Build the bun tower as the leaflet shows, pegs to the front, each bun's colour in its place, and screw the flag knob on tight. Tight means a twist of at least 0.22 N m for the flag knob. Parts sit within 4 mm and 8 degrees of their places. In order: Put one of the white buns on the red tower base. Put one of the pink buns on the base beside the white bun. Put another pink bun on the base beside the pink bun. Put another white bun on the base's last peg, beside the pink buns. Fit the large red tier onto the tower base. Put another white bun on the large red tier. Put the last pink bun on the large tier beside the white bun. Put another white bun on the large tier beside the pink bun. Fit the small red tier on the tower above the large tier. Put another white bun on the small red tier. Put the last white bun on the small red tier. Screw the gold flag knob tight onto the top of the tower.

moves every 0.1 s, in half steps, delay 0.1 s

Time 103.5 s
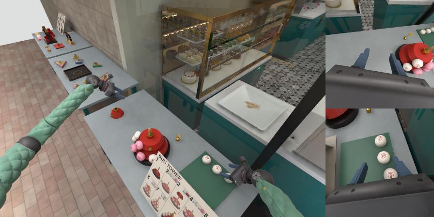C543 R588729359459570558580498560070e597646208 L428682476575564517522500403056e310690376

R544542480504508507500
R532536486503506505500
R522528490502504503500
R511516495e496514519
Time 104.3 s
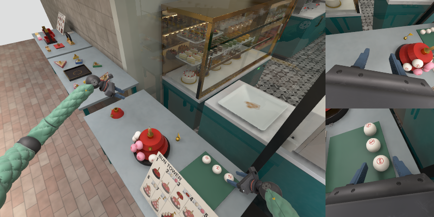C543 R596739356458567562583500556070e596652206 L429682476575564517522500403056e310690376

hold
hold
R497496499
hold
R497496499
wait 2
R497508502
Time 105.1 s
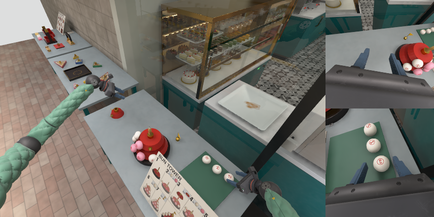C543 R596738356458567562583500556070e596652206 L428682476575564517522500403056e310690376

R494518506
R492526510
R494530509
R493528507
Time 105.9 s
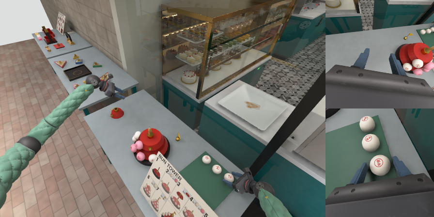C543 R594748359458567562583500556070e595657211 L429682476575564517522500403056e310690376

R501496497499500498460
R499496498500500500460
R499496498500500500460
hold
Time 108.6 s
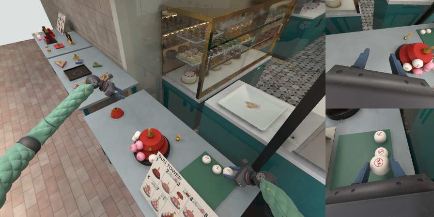C543 R586728360453572552567491573053e597646211 L428682476575564517522500403056e310690376

R459450503501466483500
R456452503499466484500
R456452503499466484500
R456456503500466481500e498474547
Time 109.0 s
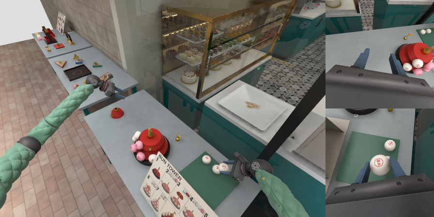C543 R577718361451578539545484588053e597641216 L428682476575564517522500403056e310690376

R455456504500466481500
R454458504501466483500
R453460505501466483500
R456462505500466481500
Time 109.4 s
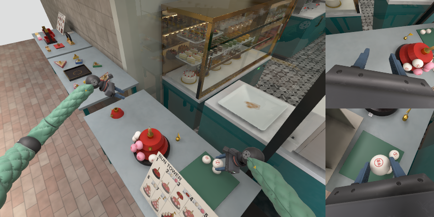C543 R567709362454585527518479596053e597635222 L428682476575564517522500403056e310690376

R452462508500466481500
R451464506500466481500
R449466507500466481500
R451468509500466481500e488472561
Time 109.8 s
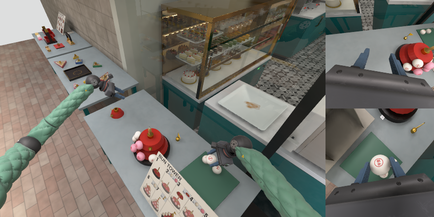C543 R556702364461591516490479597053e596629231 L428682476575564517522500403056e310690376

R451470509500466481500
R451472509500466481500
R451476509501466480500
R451478509501468480500
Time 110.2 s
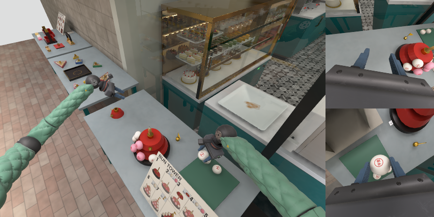C543 R546697367472596507462482591053e593623241 L428682476575564517522500403056e310690376

R451478509500468481500
R452480510500468481500
R450482511501468480500e474476565
R448484513501466480500
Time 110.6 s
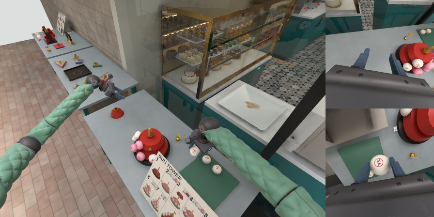C543 R535693370486599502439490579053e589617252 L428682476575564517522500403056e310690376

R449486514501466480500
R448490513501468480500
R448490513501468480500
R449492514501468480500
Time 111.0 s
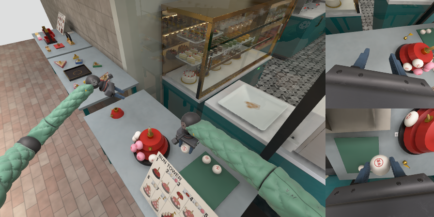C543 R523691373501600501421500561053e584612264 L428682476575564517522500403056e310690376

R448494515501468480500e460482567
R445498515501468480500e459482565
R445498515501466480500e458486564
R448502513501468480500e457490562
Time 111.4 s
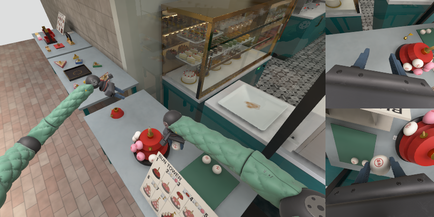C543 R513691377514599503410511542053e578608273 L428682476575564517522500403056e310690376

R448506513503468479500
R448508513503468479500
R449512510503468479500
R449516507503468479500
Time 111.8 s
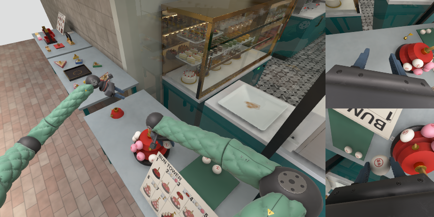C543 R500694381530595510405528516053e567603287 L428682476575564517522500403056e310690376

R453520505503468479500
R453526502504468481500
R454530499504468481500
R457536497503470479500
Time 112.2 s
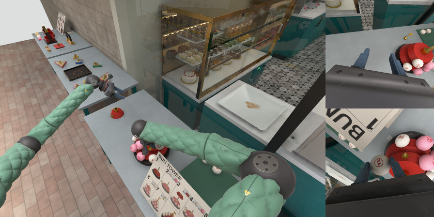C543 R489700382540589521410543494053e558602297 L428682476575564517522500403056e310690376

R457542497504470481500
R459546496502472482500
R466544496503476483500
R472540497504480488500
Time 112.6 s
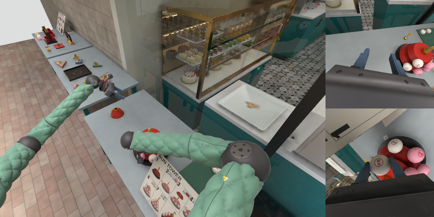C543 R481710382547582532420555477053e549604306 L428682476575564517522500403056e310690376

R477534498502486492500
R484528498501490494500
R492516498
R498502497502498499500
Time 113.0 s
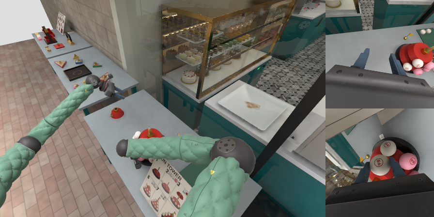C543 R477717382548579537425559471053e545607309 L428682476575564517522500403056e310690376

hold
R501496497
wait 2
R501498497
R502498496
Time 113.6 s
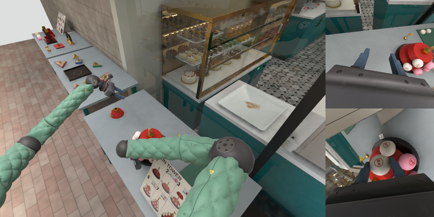C543 R477717382549579537425560471053e545607309 L428682476575564517522500403056e310690376

hold
hold
hold
R501502504
R500506514
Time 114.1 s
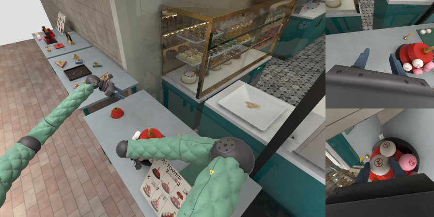C543 R477717383548579538425560471053e545608310 L428682476575564517522500403056e310690376

R500508522
R500508522
R502508518
R502506513
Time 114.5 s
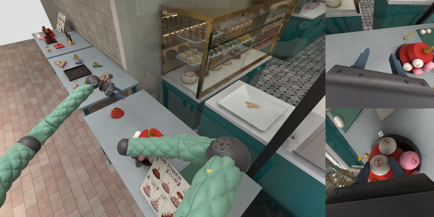C543 R477719388549579537425560471053e543610311 L428682476575564517522500403056e310690376

R500502507
hold
R500498500
hold
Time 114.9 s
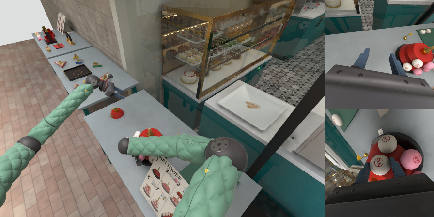C543 R477720389549579537425560471053e543610312 L428682476575564517522500403056e310690376

R500498500500500500510
R500498500500500500508
hold
hold
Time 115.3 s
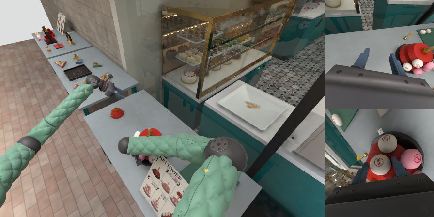C543 R477720390549579537425560471062e542610312 L428682476575564517522500403056e310690376

hold
hold
hold
hold
R498488487 L484516508500502500500
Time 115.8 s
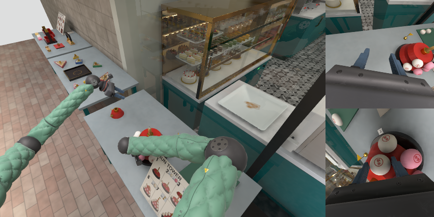C543 R477720389549579537425560471061e542610312 L428682476575564517522500403056e310690376

R498476475501500502500 L467534519500504500503
R500464471501504504500 L457546526
R505458471499510506500 L449556531501504502505
R512456475501516509500 L442562536501504502500
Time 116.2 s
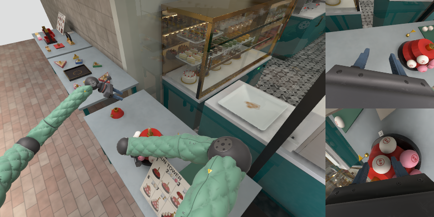C543 R477715385548580536423558473061e546606309 L421691481575564515520500402061e308692374

R519454478502520513500 L437570539500504500500
R531454485501526516500 L436574540500506500500e522516500
R535456491500532519500 L436574540501506502503e529514505
R537462495500532519500 L443572538501506502500e533510510
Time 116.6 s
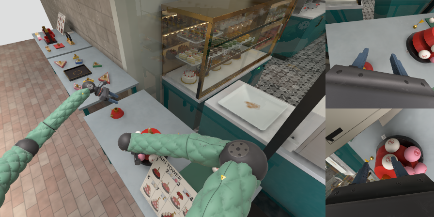C543 R482706381545585529414550488061e554604301 L407707491576564512516500401064e308694373

R541466497502532521500 L448570534e535508513
R541470497502534521500 L460566526500504500500
R542472494502534521500 L470558520500504500500
R542474491502532521500 L484548513501504502500
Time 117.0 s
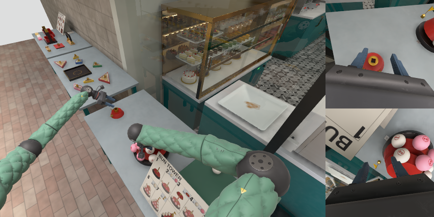C543 R490699381537591519407536511061e563605293 L397723498576564509512500401064e312696374

R545476492502532521500 L496536505
R545480492502532521500 L502518499
R544482490502532521503
R544484487502532521500
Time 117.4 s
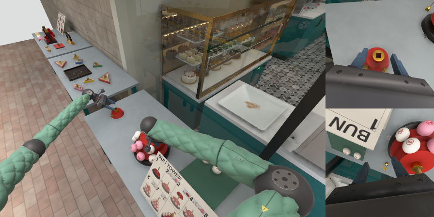C543 R500695380526596512408521534061e571608283 L396730500576565508510500401064e314696374

R547486488502532521504 L498496497
R547490488502532521500
R547492488502532521500
R549494487502534521500e523520466
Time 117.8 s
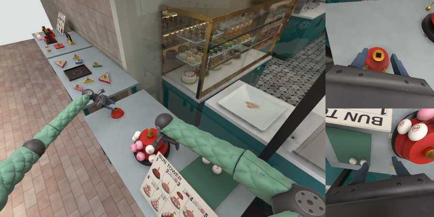C543 R510692377513599509418506556065e579612272 L396730500576565508510500401064e314696374

R550496489502534521503e521520467
R550498489502532521500
R547500488502532521500
R549504487502532521500 L501496497
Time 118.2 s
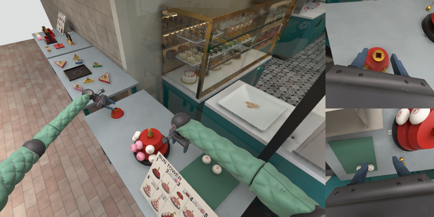C543 R521692375500600508435494575068e585616261 L396730500576565508510500401064e314696374

R548506490502532521500
R550510489502532521500
R547510488502532521503
R546510489502530521500
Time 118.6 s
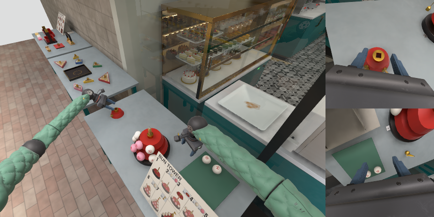C543 R532694373487599511457485589068e590622250 L396730500576565508510500401064e314696374

R539512491502526518500
R533510492502522513500
R527508494501518512500
R517504496500510507500
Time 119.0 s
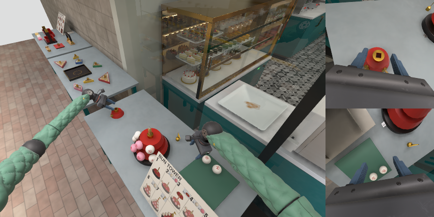C543 R540697372477596515477480595071e593627243 L396730500576565508510500401064e314696374

hold
hold
hold
hold
hold
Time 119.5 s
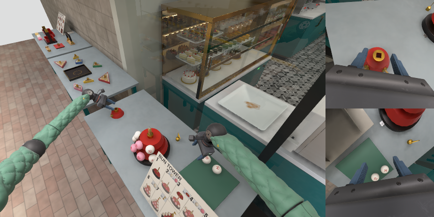C543 R541698372475596516480479596071e593627243 L396730500576565508510500401064e314696374

L503506498
L505516497
L508524497500502500500
L508528497
L509526496
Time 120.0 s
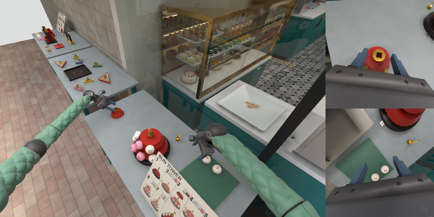C543 R541698372475596515480479596071e593627243 L397735500576565507509500400064e317698374

L508520494
L505508497
L501500497
hold
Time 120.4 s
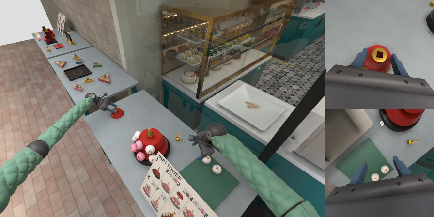C543 R541698372475596515480479596071e593627243 L398739500576565507509500400064e318699374

L499496496500500500460
L501496497500500500460
L501496497500500500460
L501494497500500500460
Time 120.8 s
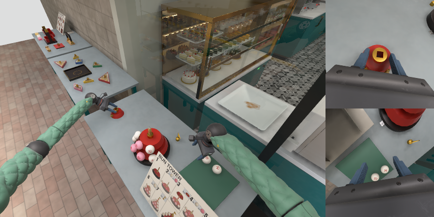C543 R541698372475596515480479596071e593627243 L398739500576565507509500400039e318699374

L501494497500500500461
hold
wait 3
L503478491500498500500
L509462485
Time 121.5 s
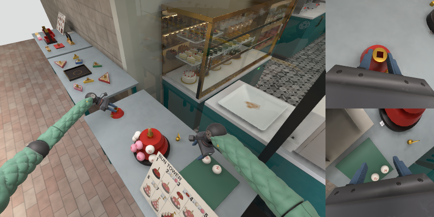C543 R541698372475596515480479596071e593627243 L399738499576565507510500400039e317699374

L520450475502496499500
L532446465502494499500e494510492
L540442452500492500500
L550440441499490498500
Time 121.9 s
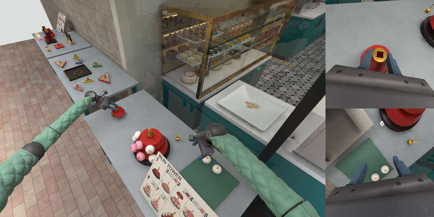C543 R541698372475596516480479596071e593627243 L405727492575565511514500401039e311700370

L558436435499490498500
L560438431500490500500
L562440430500488500500e494508492
Re496500515 L562440430501488497500e503510493
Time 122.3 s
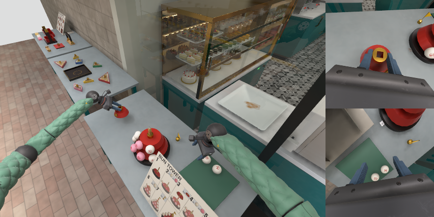C543 R541698372475596515480479596071e593627243 L418715478574565518523500403039e304700367

L564440429501490497500e506506498
L559440430500490500500e512502504
R501496497 L561440429500488500500
L562438428500488500500
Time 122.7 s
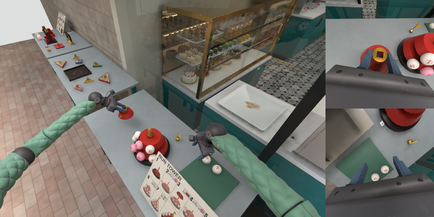C543 R541698372475596515480479596071e593626243 L431702463572565525532500405039e302700365

L564438429500490500500
L562438430500490500500
L561440429499488498500
L562440428499488498500e554518517
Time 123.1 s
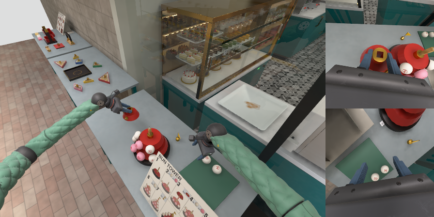C543 R541698372475596515480479596071e593626243 L445690448570565531540500409039e307700368

L562440428500490500500
L564440429500490500500
L564442426500488500500
L565452424500488500500
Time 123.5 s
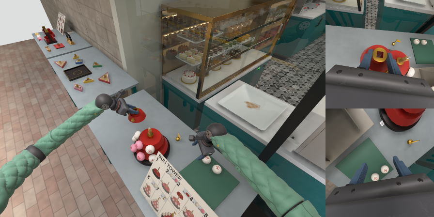C543 R541698372475596515480479596071e593626243 L459678432567565536548500412039e319702372

L562462428502488499500
L560474431502490499500
L551490440500492500500
L542500448500492500500
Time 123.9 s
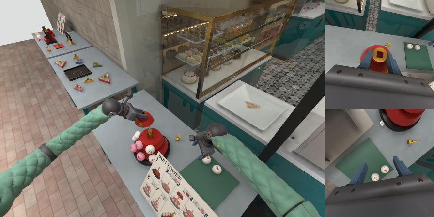C543 R541698372475596515480479596071e593626243 L472673417564565542555500417039e333706374

L529508464500494500500
L518510476
L507508488500498500500
L501502494
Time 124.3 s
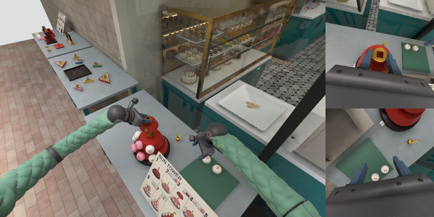C543 R541698372475596516480479596071e593626243 L477675412562565544558500419039e338708374

hold
hold
L497496499
hold
L496496501
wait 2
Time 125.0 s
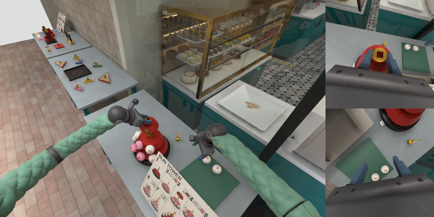C543 R541698372475596516480479596071e593626243 L476675412562565545558500419039e338708374

hold
L499506498
L499516498
L500522500e503518486
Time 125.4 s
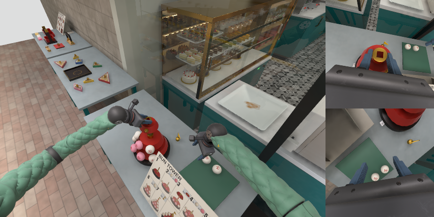C543 R541698372475596516480479596071e593626243 L476677412562565544558500419039e337709373

L500524500
L499528498
L498532497
L498536497
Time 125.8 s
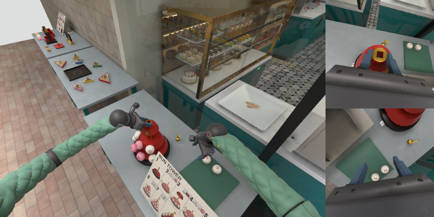C543 R541698372475596516480479596071e593626243 L477684412562565544558500419039e336712370

L498544497
L499544498
L497540499
L497530499
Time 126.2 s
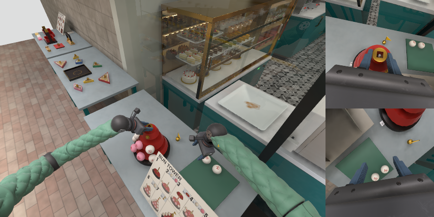C543 R541698372475596516480479596071e593626243 L477694412562565544558500419039e333716366

L499518498
hold
L498500497
hold
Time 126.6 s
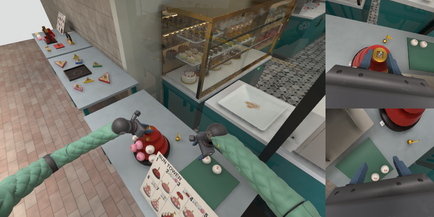C543 R541698372475596516480479596071e593626243 L477697412562564545558500419039e332717364

hold
L499500498500500500517
hold
hold
hold
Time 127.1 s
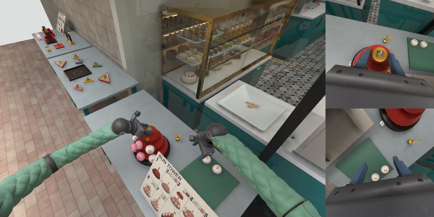C543 R541698372475596516480479596071e593626243 L477697412562564545558500419056e332717364

hold
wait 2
R509506496501506504500 L491484494
R521518496501514509500 L483470492
R529524493501518512500 L474460498500502500500
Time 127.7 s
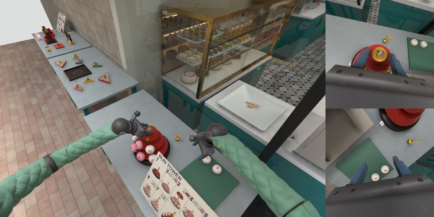C543 R543699372473595517484479596071e593628241 L476695412562564545558500419056e331716365

R531526492502520513500 L469456508500504500500
R534530494501524516500 L462456525500506500500
R534532494502528518500 L456460539500510500500
R537532495500530519500 L451466556500512500500
